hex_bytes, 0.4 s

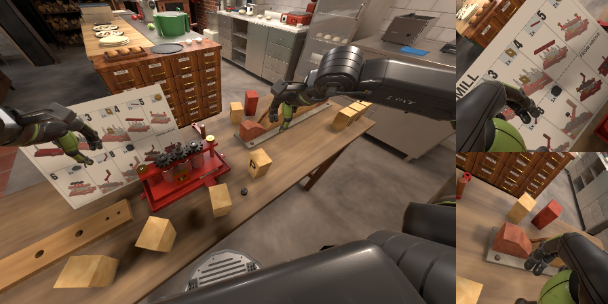R 163 308 392, 1 100 0, -24 0 97, 38, tips 15 20 125, 24 73 125, 7 73 125, -10 40 66, -22 39 59. L -366 312 268, 0 100 0, 24 0 -97, 38, tips 15 -20 124, 24 -73 125, 6 -73 125, -10 -40 66, -22 -39 59. Base. Camera 1318, 0 75 66, 100 -1 0

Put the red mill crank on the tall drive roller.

7D980E81280180A8009B480080080080080080080080080080080080080080080082E7F07F27FF7F680099480080080080080080080080080080080080080080080097445A836
